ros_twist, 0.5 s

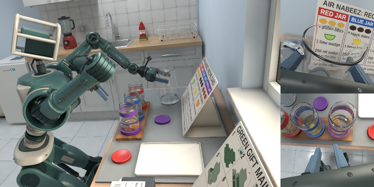R 295 -69 201, 47 -6 -88, -12 -99 0, 31. L 669 78 173, 84 -44 -31, -46 -89 1, 101. Base. Camera 265 -1125 637, 17 90 -39, 96 -24 -12

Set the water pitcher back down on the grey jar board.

right_twist: {linear: {x: 0.000, y: 0.000, z: 0.000}, angular: {x: 0.00, y: 0.00, z: 0.00}}
right_gripper: {position: 0.031}
left_twist: {linear: {x: 0.001, y: 0.001, z: -0.013}, angular: {x: 0.00, y: 0.00, z: 0.00}}
left_gripper: {position: 0.092}
cmd_vel: {linear: {x: 0.000, y: 0.000}, angular: {z: 0.000}}
